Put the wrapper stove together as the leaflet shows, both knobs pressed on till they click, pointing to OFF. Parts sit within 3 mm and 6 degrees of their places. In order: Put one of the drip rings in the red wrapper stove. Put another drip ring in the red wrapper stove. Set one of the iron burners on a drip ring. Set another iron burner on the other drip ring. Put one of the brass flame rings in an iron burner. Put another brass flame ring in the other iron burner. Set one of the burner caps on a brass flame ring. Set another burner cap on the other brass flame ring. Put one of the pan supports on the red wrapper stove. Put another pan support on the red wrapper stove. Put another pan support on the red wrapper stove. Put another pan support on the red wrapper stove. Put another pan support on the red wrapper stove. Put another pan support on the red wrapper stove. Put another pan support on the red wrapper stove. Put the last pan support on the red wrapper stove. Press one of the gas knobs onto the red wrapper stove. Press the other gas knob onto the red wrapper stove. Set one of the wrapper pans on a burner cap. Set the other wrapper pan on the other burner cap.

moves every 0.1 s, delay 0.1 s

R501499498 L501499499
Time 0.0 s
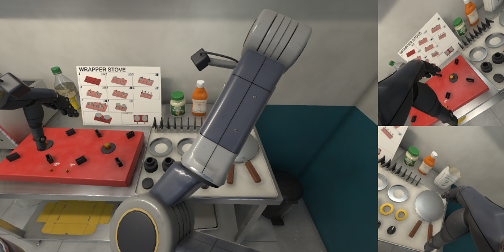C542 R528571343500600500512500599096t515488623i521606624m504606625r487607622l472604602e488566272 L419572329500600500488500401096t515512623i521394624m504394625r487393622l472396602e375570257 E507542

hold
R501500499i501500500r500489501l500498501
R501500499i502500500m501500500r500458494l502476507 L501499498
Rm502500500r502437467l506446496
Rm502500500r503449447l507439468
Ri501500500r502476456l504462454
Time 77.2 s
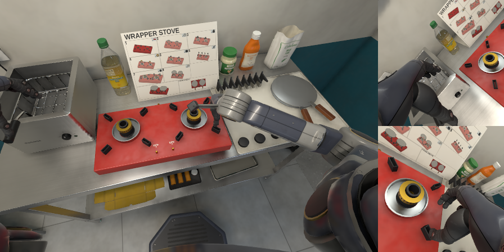C557 R527636347500600502505498600056t515512625i524583625m506583625r490540566l479539559e599597292 L393588318500600500493500400096t515512623i521394624m504394625r487393622l472396602e375581230 E493557

R552525479500517500500e520507451
R545528482500515500500e515505456
R536529485500513499500e509504465
R525524490500509499500e504502477
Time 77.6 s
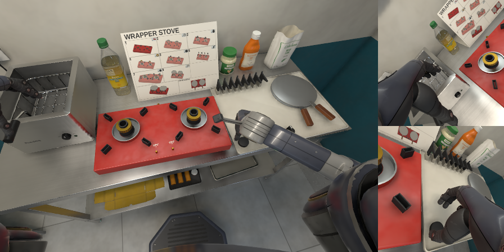C557 R549647339500600502530498595058t515510625i524584625m506583625r490540566l479539559e608600270 L393588318500600500493500400096t515512623i521394624m504394625r487393622l472396602e375581230 E493557

R515518494500505500500
R507509497
R503502498
hold
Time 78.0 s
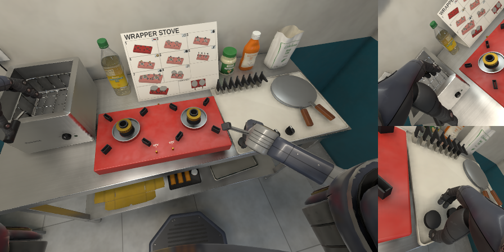C557 R556656336501600502539498592058t515510625i524584625m506583625r490540566l479539559e609601262 L393588318500600500493500400096t515512623i521394624m504394625r487393622l472396602e375581230 E493557

hold
R500506499
R499512499i500499501
R499513499t500505500i500497501m500497500r500500499
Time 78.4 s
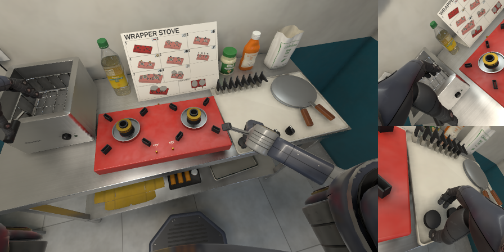C557 R557657336501600502539498592058t515510625i524584625m506583625r490540566l479539559e609602262 L393588318500600500493500400096t515512623i521394624m504394625r487393622l472396602e375581230 E493557

R500510499t500502500m500498500r500500499
R500506499t501506499i500497499m500497499
Rt500499500i500500499m500500499r500500501
Ri500501500m500501500
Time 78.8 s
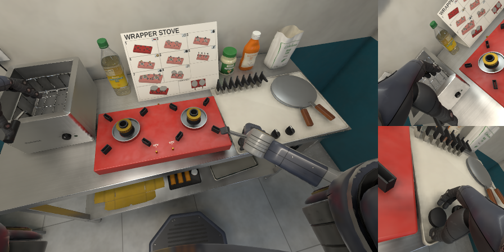C557 R556661336501600502539498592052t515514625i524581626m506581625r490540566l479539559e608603262 L393588318500600500493500400096t515512623i521394624m504394625r487393622l472396602e375581230 E493557

Rt500503500i500496500m500496500
Rm500496501
Ri500495500m500495500
Rt500504500i500495500m500495500
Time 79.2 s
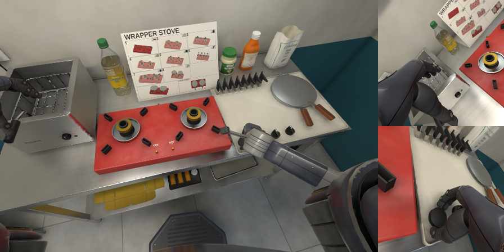C557 R556662336501600502539498592045t515517624i524577625m506577625r490540567l479539559e608603262 L393588318500600500493500400096t515512623i521394624m504394625r487393622l472396602e375581230 E493557

Rt500504500m500495500
Ri500495500m500495500
Rt500499500i500501500m501500500
Rt500506499i500498500m500498499r500500499
Rt501514497i499495499m500495498r500500497l500500498
Rt501518496i499492498m499492497
Rr500500497l501500497
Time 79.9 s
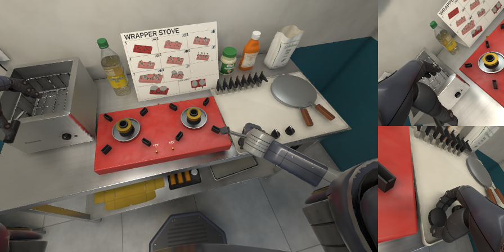C557 R556661336501600502539498592039t515520624i524573625m506574625r490540566l479539559e608603262 L393588318500600500493500400096t515512623i521394624m504394625r487393622l472396602e375581230 E493557

Rt501516497i499491499m500491498r500500497
R501498499r500500497l501501497
R501490499r500500497
R501482499t501517497i499492498r500500497l500500498
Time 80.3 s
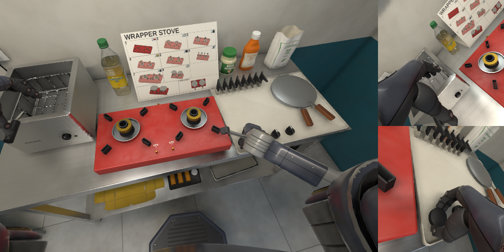C557 R556661336501600502539498592037t515520624i524572625m506573625r490540562l479539556e608603262 L393588318500600500493500400096t515512623i521394624m504394625r487393622l472396602e375581230 E493557

R500480499r500500497l500500498
R500482499
R500489499
Rr500501498l500501499
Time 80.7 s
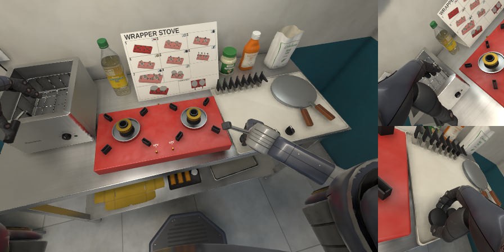C557 R556654336501600502539498592037t515520624i524572625m506573625r491540559l479540553e609602262 L393588318500600500493500400096t515512623i521394624m504394625r487393622l472396602e375581230 E493557

hold
hold
R493493499500499500500r499501499l500501499e499499510
R484486500500497500500
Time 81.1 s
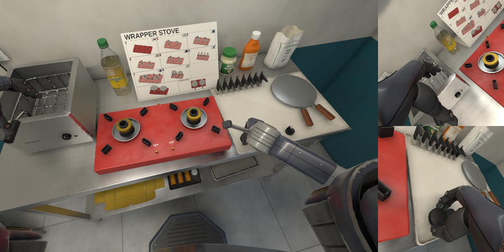C557 R556652336501600502539498592037t515520624i524572625m506573625r491541557l479541552e609601262 L393588318500600500493500400096t515512623i521394624m504394625r487393622l472396602e375581230 E493557

R473478501500495499500
R463473501500494500500r500502499
R454473501500493500500e476507542
R447476501500491500500e469505548
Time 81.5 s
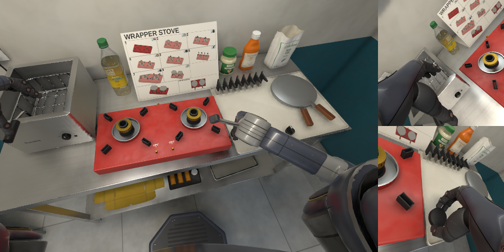C557 R542642337501600502531498595037t515520624i524572625m506573625r490542556l478542551e605603273 L393588318500600500493500400096t515512623i521394624m504394625r487393622l472396602e375581230 E493557

R443481502500490500500e463505548
R442487502500490500500e458503545
R441490502500490500500e456499541
R441491502500490500500e455495537
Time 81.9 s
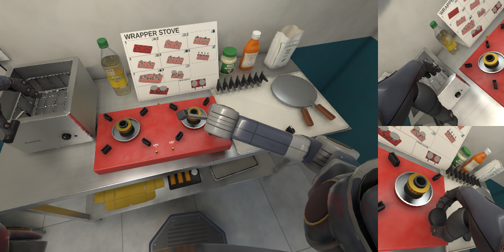C557 R520635338501600502519498598037t515520624i524572625m506573625r490543556l478542551e589605294 L393588318500600500493500400096t515512623i521394624m504394625r487393622l472396602e375581230 E493557

R440493502501490501500e454493532
R440495501501489501500e454492527
R440496501500489501500e453490523
R441496502500490501500e453488519
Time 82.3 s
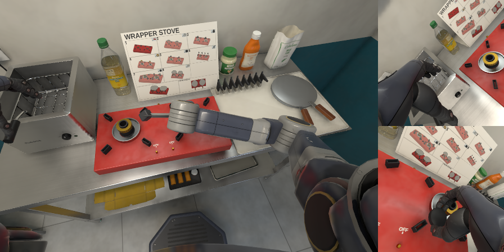C557 R493633339501600502503498600037t515520624i524572625m506573625r490543556l478542551e568602308 L393588318500600500493500400096t515512623i521394624m504394625r487393622l472396602e376581230 E493557

R441496502501490501500e453486515
R441496502501489501500e453485511
R441495502500489501500e453484507
R442496502500490500500e454483503
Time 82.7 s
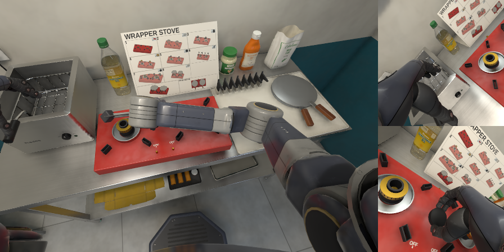C557 R466631340501600502487498599037t515520624i524572625m506573625r490543556l478542551e547596315 L393588318500600500493500400096t515512623i521394624m504394625r487393622l472396602e376581230 E493557

R447497502501491501500e458484499
R454499502501492501500e465487496
R467502502501494501500e474492496
R480503502501496501500
